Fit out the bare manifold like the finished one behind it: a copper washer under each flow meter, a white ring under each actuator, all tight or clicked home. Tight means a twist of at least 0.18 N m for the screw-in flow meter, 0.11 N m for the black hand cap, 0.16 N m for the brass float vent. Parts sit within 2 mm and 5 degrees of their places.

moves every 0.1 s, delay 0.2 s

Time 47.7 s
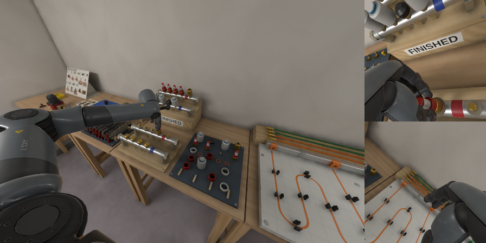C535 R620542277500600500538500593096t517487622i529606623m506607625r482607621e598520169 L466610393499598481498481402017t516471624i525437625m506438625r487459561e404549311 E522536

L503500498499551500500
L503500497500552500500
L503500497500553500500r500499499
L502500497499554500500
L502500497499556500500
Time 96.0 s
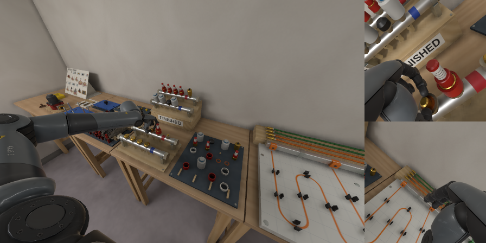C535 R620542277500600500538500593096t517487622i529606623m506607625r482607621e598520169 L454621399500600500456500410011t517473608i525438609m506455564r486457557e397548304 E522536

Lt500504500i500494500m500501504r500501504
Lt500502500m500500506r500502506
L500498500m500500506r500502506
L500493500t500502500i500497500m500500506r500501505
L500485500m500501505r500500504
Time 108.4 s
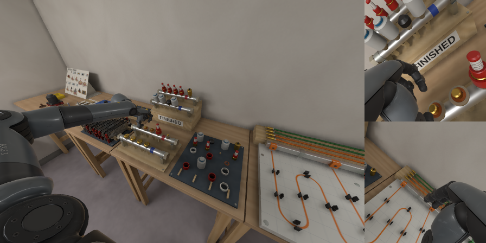C535 R620542277500600500538500593096t517487622i529606623m506607625r482607621e598520169 L444612404500600500457500410021t517480608i526428609m506456574r487460566e397544303 E522536

L545484481500492500500
L548490480500492500500
L548495480500492500500
L549499480500491500500e512507516
L549501480499491500500
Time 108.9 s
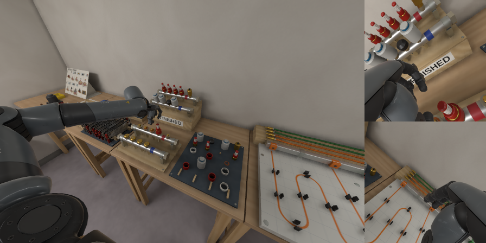C535 R620542277500600500538500593096t517487622i529606623m506607625r482607621e598520169 L465601396500600501469500405021t518479607i526428609m506456575r487460566e398543304 E522536

L548503480499492500500
L549505479500492500500
L549506479500491500500
L549507479500491500500e532514525
L548508480500492500500e537513523
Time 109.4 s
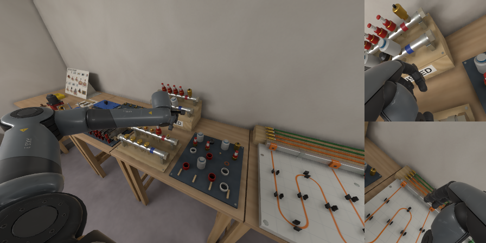C535 R620543277500600500538500593096t517487622i529606623m506607625r482607621e598520169 L491602384500600500486500401021t518479607i526428609m506456575r487460566e408550314 E522536

L548509480500492500500e540514521
L547510479500492500500e544514519
L547511479500492500500e547513516
L548512480500492500500
L546513480500492500500
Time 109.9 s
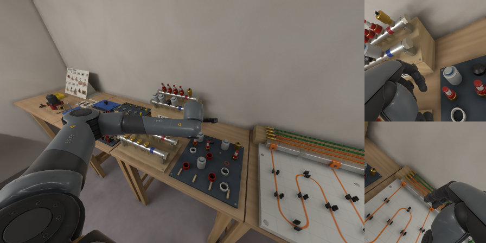C535 R620542277500600500538500593096t517487622i529606623m506607625r482607621e598520169 L518607373500600500502500400021t518479607i526428609m506456575r487460566e429557327 E522536

L546514479500491500500
L546515480500491500500e553511500
L544517481500492500500e551509496
L540517483501492500500e547510492
L533516486501492500500e540510490
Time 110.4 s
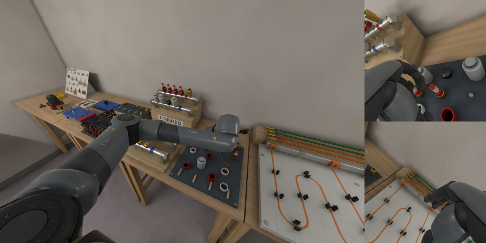C535 R620543277500600500538500593096t517487622i529606623m506607625r482607621e598520169 L544614362500600500519500402021t518479607i526428609m506456575r487460566e457565330 E522536

L526515488500493500500e532507490
L516513492500495499500
L509511496500497499500
L503507498
hold
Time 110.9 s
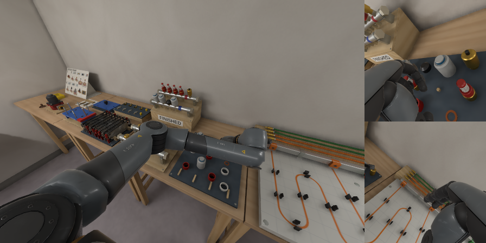C535 R620542277500600500538500593096t517487622i529606623m506607625r482607621e598520169 L561623355500600500532500405021t518479607i526428609m506456575r487460566e477569326 E522536

hold
hold
L500504500
L500509500
L500514499
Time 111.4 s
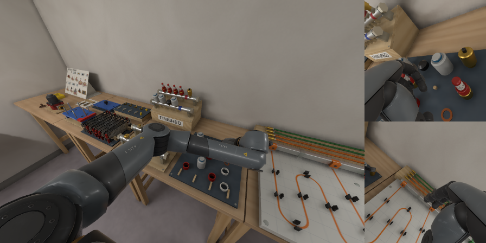C535 R620542277500600500538500593096t517487622i529606623m506607625r482607621e598520169 L562624354500600500533500406021t518479607i526428609m506456575r487460566e479570325 E522536

L499518499
L499523499
L500525499
L500523500
L500520500
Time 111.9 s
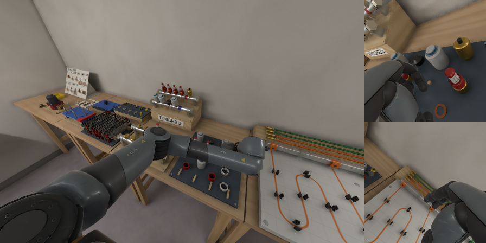C535 R620542277500600500538500593096t517487622i529606623m506607625r482607621e598520169 L562633354500600500533500406021t518479607i526428609m506456575r487460566e479574324 E522536

L499515500e502504498
L499511500e502501499
L500505500
hold
hold
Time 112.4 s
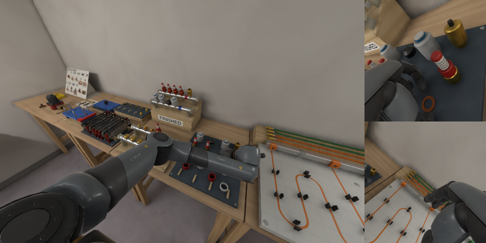C535 R620543277500600500538500593096t517487622i529606623m506607625r482607621e598520169 L562643354500600500533500406021t518479607i526428609m506456575r487460566e480578322 E522536

L500501500t500498500i500503500
L500502500t500495500i500505500
hold
Li500505500
Lt500498500i500504500
Li500504500
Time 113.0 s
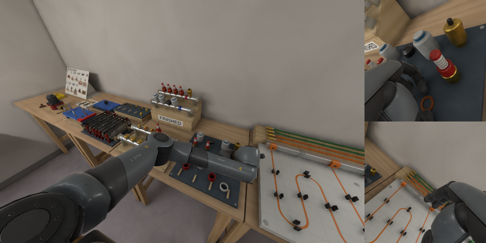C535 R620543277500600500538500593096t517487622i529606623m506607625r482607621e598520169 L562644354500600500533500406015t518476607i526432609m506456575r487460566e481578322 E522536

Lt500498500i500504500
Lt500497500i500504500
Li500502501
Lt500499499i500501499
L499500500t500496499i500504498m500500497r500500497
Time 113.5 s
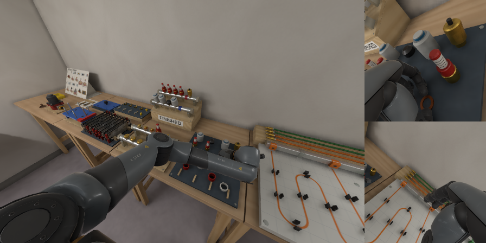C535 R620543277500600500538500593096t517487622i529606623m506607625r482607621e598520169 L562644354500600500533500406010t518474607i525437609m506456575r487460566e481578322 E522536

L499495500t501492497i500508496
L499487500t501487495i499512494m500500497r500500497
L497476501m500500497r500500497
L492469503500501500500t503486494i499514493m500500497r500500497
L483465508500504500500m500500497r500500497
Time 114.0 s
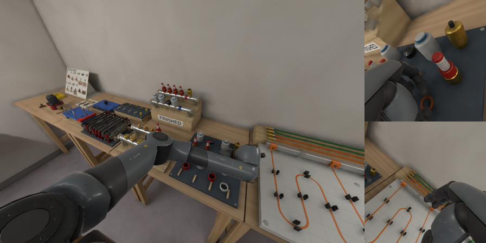C535 R620543277500600500538500593096t517487622i529606623m506607625r482607621e598520169 L561641354500600500533500406010t517473608i525437609m506456572r487460564e480577322 E522536

L473464513500506500500m500500497r500500497e467481515
L464466516500507500500m500500497e458478515
L458469518500507500500t504485494m500500497r500499498
L456473519500507501500
L454477520499508501500m500499498r500499498
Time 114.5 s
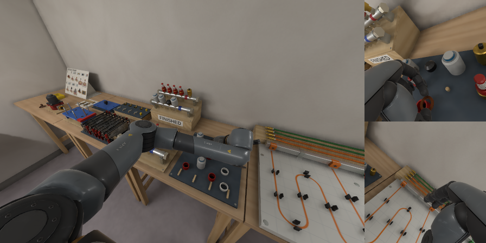C535 R620543277500600500538500593096t517487622i529606623m506607625r482607621e598520169 L550623359500600500525500403009t516473608i525438609m506456567r487460559e465568329 E522536

L453480520499508500500
L453482520500508500500e450482493
L452484520500507500500t504485493r500499499
L451486521499507500500
L451487521499508500500
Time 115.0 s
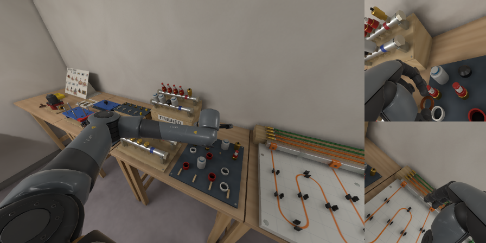C535 R620542277500600500538500593096t517487622i529606623m506607625r482607621e598520169 L525610370500600501511501401010t516473609i525438609m506455564r487458557e436560329 E522536

L451488521500508500500
L450490522500507500500e463483477
L449491522500507500500e466480475
L450493522500508500500
L450494522500508500500
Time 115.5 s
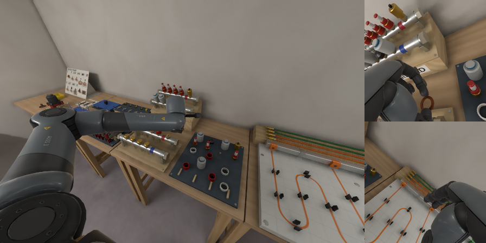C535 R620542277500600500538500593096t517487622i529606623m506607625r482607621e598520169 L497603381500600500496500400010t516473609i525438609m506455564r486457556e412551318 E522536

L450496522500507500500
L450498521500507500500
L449500521500508500500
L449502522501508500500
L450505521501507500500
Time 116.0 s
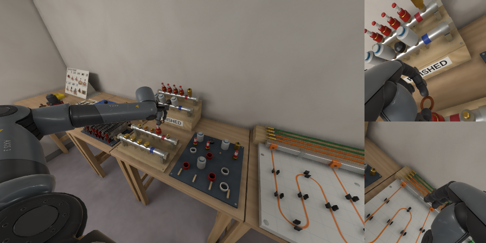C535 R620542277500600500538500593096t517487622i529606623m506607625r482607621e598520169 L470600393500600500481500402010t516473609i525438609m506455564r486457556e400543306 E522536

L451508521500508500500
L453514520500508500500
L459519518500508500500e502504504
L467523514500507501500e504507508
L478523509500507501500e504508507
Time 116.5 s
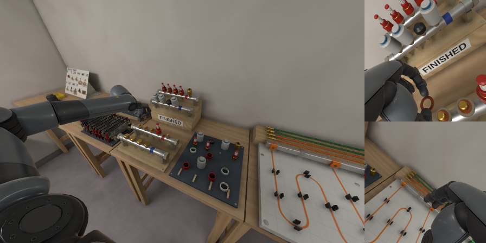C535 R620542277500600500538500593096t517487622i529606623m506607625r482607621e598520169 L442604405501600500467500406010t516473609i525438609m506455564r486457556e396542301 E522536

L488522504500505500500
L496515502501503500500
L499508500
hold
hold
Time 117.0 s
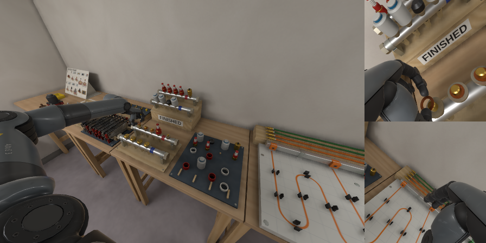C535 R620543277500600500538500593096t517487622i529606623m506607625r482607621e598520169 L431616410501600500457500410010t516473609i525438609m506455564r486457556e398546304 E522536

L500500500
L501502500
L502504500
L502505500
L501504500
L500504500
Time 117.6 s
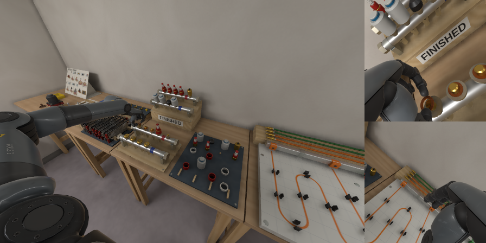C535 R620543277500600500538500593096t517487622i529606623m506607625r482607621e598520169 L431617410500600500456500410010t516473609i525438609m506455564r486457556e398547304 E522536

L500504500
L500505499
L500505499t505485492m500500499
L500505500
L500504500
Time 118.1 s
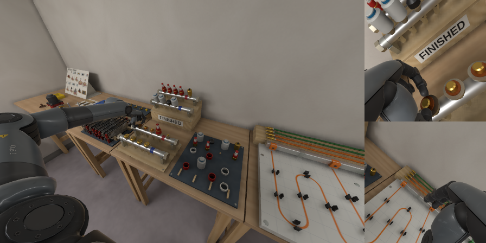C535 R620543277500600500538500593096t517487622i529606623m506607625r482607621e598520169 L432620410500600500457501410010t516473609i525438609m506455564r486457556e398548305 E522536

hold
hold
L500501500499501500500t501492497i499507497
Lt499500500i500501500
L500500499t500501500i500499500
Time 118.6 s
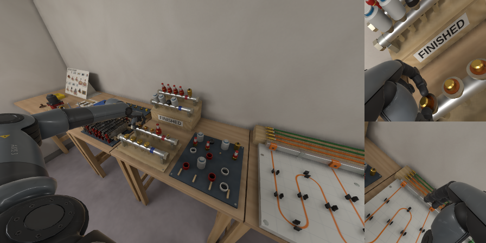C535 R620543277500600500538500593096t517487622i529606623m506607625r482607621e598520169 L432621410500600501457501410010t518473608i525437610m506455563r486457556e399548305 E522536

Lt500502500i500498500
Lt500503500i500497500
Lt500504500i500496500
Lt500504500i501493500m500501504r500501504
Lt500501500i501493500m500500506r500501505
